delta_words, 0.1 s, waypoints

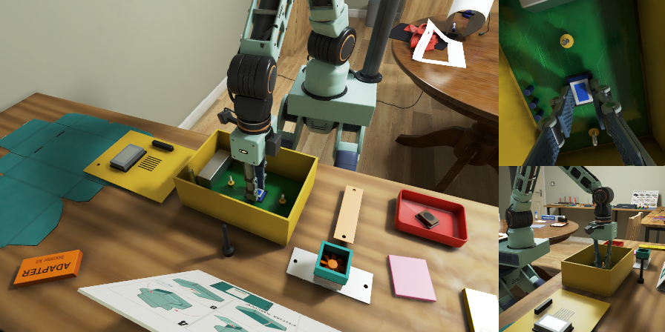R -3 507 434, 0 100 -1, 44 1 90, 25. Base. Camera 545, -3 71 71, 100 4 0

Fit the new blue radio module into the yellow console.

R down 1 near 1 tipaway 0 open 26 B500500500
